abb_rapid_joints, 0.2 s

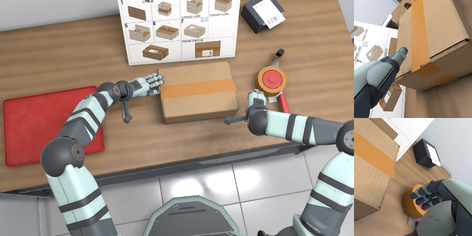R joints 125 29 40 118 56 24 11, 506 -219 147, 1 0 -100, 94 -34 1, 70, tips 12 -2 104, 18 80 105, 3 80 105, -10 81 102. L joints 116 18 19 81 -11 -20 -66, 596 135 123, 3 1 -100, -52 85 -1, 25, tips 46 -87 63, 22 -120 81, 4 -128 85, -14 -121 83. Torso joints 781. Base. Camera 213 64 1222, 25 -3 -97, -11 -99 1
T_ROB_R: MoveAbsJ [124.8,29.4,40.0,118.1,56.3,24.1,10.8], vmax, fine, tool0;
T_ROB_R: g_MoveTo 69.6;
T_ROB_R: Set_thumb [12.3,-1.9,104.3];
T_ROB_R: Set_index [17.7,80.3,105.4];
T_ROB_R: Set_middle [3.1,80.4,105.1];
T_ROB_R: Set_ring [-10.2,80.9,102.1];
T_ROB_L: MoveAbsJ [116.0,18.3,18.5,80.8,-10.6,-20.3,-65.9], vmax, fine, tool0;
T_ROB_L: g_MoveTo 24.7;
T_ROB_L: Set_thumb [46.4,-87.1,62.6];
T_ROB_L: Set_index [22.1,-120.2,81.4];
T_ROB_L: Set_middle [3.8,-128.4,85.4];
T_ROB_L: Set_ring [-14.4,-121.3,82.9];
Set_torso [781.3];
Set_base [0.0,0.0,0.0];

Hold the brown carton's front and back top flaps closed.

T_ROB_R: MoveAbsJ [126.8,32.3,38.9,118.5,55.5,23.4,7.5], vmax, fine, tool0;
T_ROB_R: g_MoveTo 69.5;
T_ROB_R: Set_thumb [12.4,-1.8,104.3];
T_ROB_R: Set_index [17.6,80.2,105.5];
T_ROB_R: Set_middle [3.2,80.6,105.1];
T_ROB_R: Set_ring [-10.2,81.0,102.1];
T_ROB_L: MoveAbsJ [116.1,22.2,22.0,95.0,-12.0,1.1,-63.6], vmax, fine, tool0;
T_ROB_L: g_MoveTo 25.3;
T_ROB_L: Set_thumb [45.8,-87.2,62.6];
T_ROB_L: Set_index [22.1,-120.0,82.0];
T_ROB_L: Set_middle [4.0,-129.0,85.1];
T_ROB_L: Set_ring [-15.4,-122.2,80.9];
Set_base [-0.1,-0.1,0.0];
